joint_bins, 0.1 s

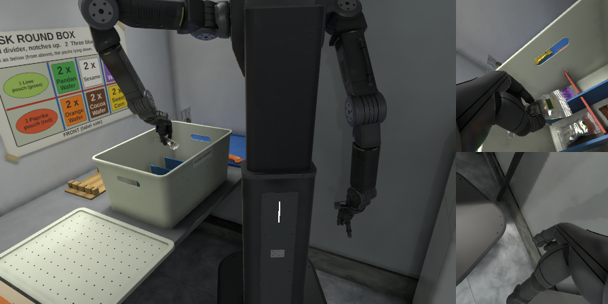R joints -42 6 5 50 -23 18 26, -41 -270 572, -21 0 -98, 98 0 -21, 81, tips 13 -10 103, 18 89 104, 3 90 105, -11 90 102, -24 88 86. L joints 64 121 -146 125 68 16 -24, 98 382 893, 1 -3 -100, -94 34 -2, 9, tips 13 -24 104, 13 -54 105, 5 -36 61, -9 -34 55, -18 -33 50. Torso joints 841. Base. Camera -973 148 1317, 91 1 -41, -1 -100 -3

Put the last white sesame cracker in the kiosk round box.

128 128 128 127 128 129 128 255 128 128 128 128 128 128 128 128 128 128 128 128 128 128 128 111 100 127 118 153 155 116 24 128 128 128 128 128 128 128 128 128 128 128 128 128 128 128 128 128 128 128
